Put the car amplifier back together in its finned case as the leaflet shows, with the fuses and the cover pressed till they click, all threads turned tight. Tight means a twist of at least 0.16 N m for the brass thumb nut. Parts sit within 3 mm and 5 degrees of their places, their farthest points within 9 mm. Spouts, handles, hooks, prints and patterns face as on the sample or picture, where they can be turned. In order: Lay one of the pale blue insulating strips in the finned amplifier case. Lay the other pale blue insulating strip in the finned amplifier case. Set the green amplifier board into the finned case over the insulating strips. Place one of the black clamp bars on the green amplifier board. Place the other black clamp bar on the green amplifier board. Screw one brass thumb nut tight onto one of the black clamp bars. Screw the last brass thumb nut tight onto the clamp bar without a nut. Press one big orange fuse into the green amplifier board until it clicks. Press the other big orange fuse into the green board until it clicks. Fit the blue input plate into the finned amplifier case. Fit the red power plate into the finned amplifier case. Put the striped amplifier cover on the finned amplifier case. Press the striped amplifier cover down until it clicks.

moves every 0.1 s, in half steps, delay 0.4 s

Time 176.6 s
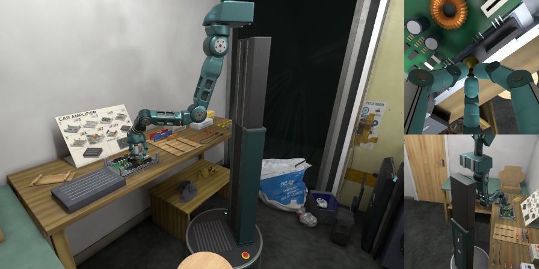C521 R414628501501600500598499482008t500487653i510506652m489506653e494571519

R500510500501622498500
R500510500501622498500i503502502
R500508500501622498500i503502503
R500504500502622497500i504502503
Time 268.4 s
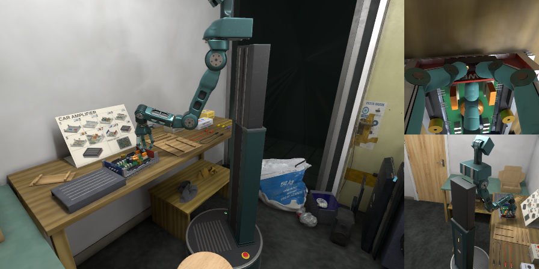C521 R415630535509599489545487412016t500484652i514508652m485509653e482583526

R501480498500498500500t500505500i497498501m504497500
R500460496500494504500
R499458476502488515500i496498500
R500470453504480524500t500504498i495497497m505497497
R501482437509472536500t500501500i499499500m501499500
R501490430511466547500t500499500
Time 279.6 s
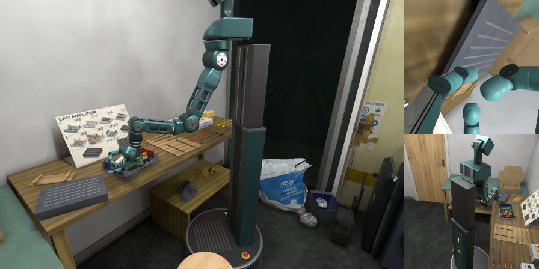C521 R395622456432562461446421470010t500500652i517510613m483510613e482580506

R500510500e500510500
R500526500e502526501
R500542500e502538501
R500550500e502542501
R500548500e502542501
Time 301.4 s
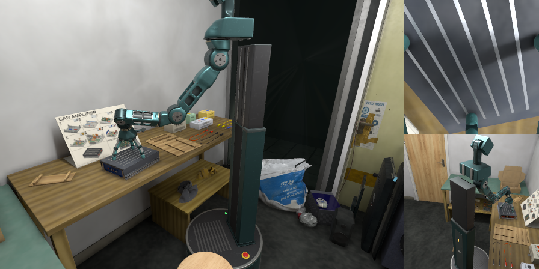C521 R399626510500600500514500401148t500415652i574543652m427542652e465571511

hold
hold
hold
R499498502
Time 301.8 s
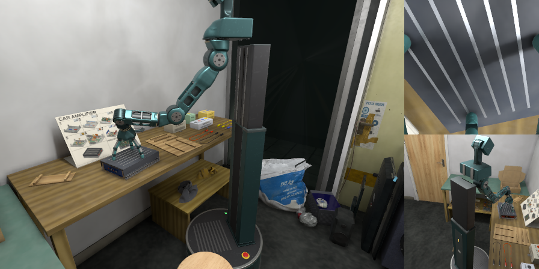C521 R398626510500600500514500401148t500416652i573542652m427542653e464571511

R500490500t500500499
R500484500t500499500m501499500
R500480500t500499500i501500500m500500499
R500486500
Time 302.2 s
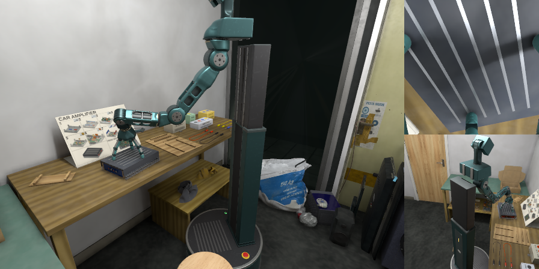C521 R399625510500600500514500401148t500416653i573542652m427542653e464571511

hold
Rm499500500
hold
R500496500
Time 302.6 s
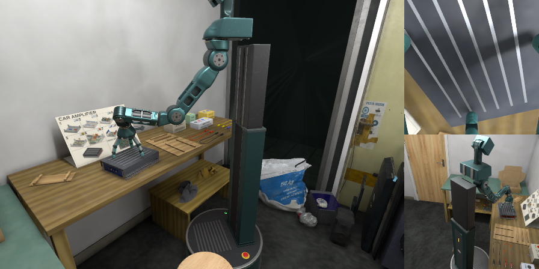C521 R399622510500600500514500401148t500416653i573542653m428542653e464571511

R502478501
R502456501500500504500
R503440499498498515500
R509434501498498527500
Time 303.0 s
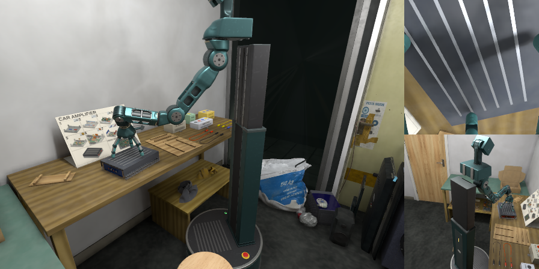C521 R399622510500600500514500401148t500416653i573542652m427542652e464571511

R521432504496498533500
R535434505497496536500
R554450507497498536500
R569468507495500532500
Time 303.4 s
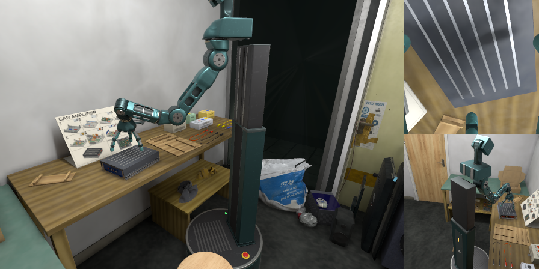C521 R399612510492600499515500401148t500416653i573542652m427542652e466572511

R566482507495502523500
R551490508497504512500
R527498505
hold
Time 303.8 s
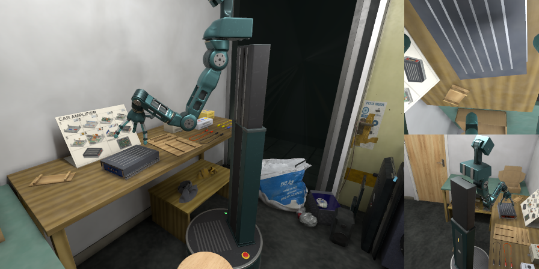C521 R407599511466594496516501401148t500416653i573542652m427542652e479580513

R500502500
hold
hold
hold
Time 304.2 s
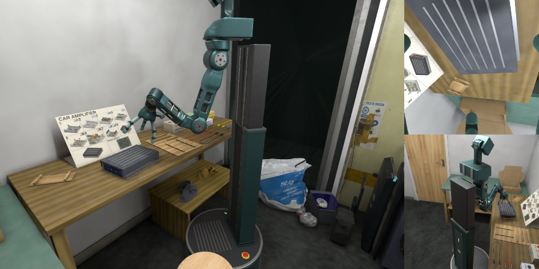C521 R416597513458590494515501401148t500416653i573542652m427542652e492586517

hold
hold
hold
hold
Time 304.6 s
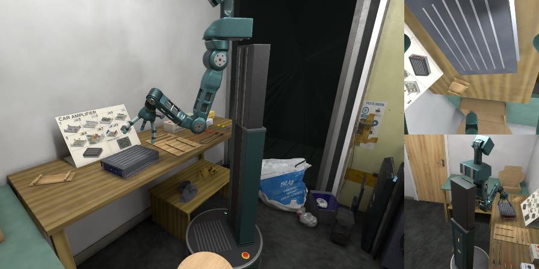C521 R416597513458591494515501401148t500416653i573542652m427542652e491586516

hold
hold
hold
hold
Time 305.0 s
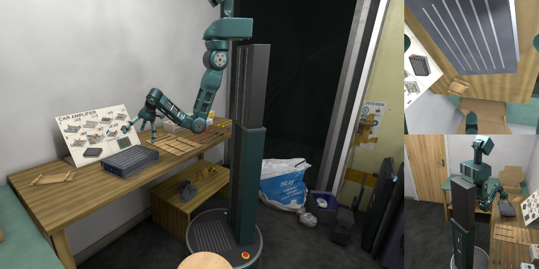C521 R416597513458591494515501401148t500416653i573542652m427542652e491586516

hold
hold
hold
hold
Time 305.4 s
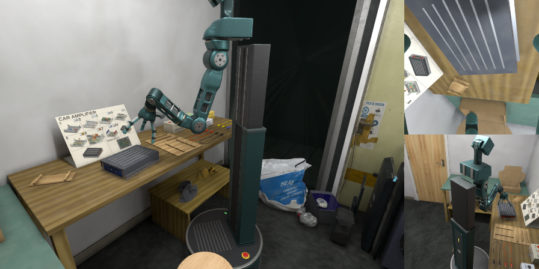C521 R416597513458591494515501401148t500416653i573542652m427542652e491586516

done
